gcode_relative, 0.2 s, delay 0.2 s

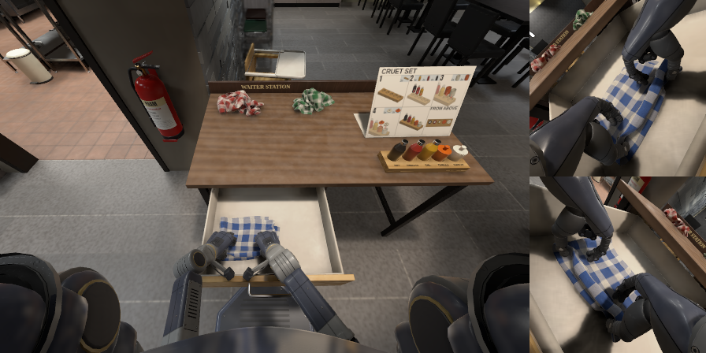R 307 6 675, 0 0 -100, 91 41 0, 37, tips 15 21 124, 23 72 126, 6 73 125, -10 40 65, -22 40 56. L 306 145 675, -1 0 -100, -91 41 0, 37, tips 15 -21 124, 24 -73 126, 6 -74 125, -10 -40 65, -22 -40 57. Base. Head 0 54. Camera 104 0 1453, 58 0 -81, 0 -100 0

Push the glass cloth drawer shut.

T1 G91 G1 X-0.5 Y0.1 Z2.6 A0.0 B0.0 C0.0 S35.3
T1 M100 (little) 0.2 -1.0 0.4
T2 G91 G1 X0.4 Y0.1 Z2.6 A0.0 B0.0 C0.0 S35.4
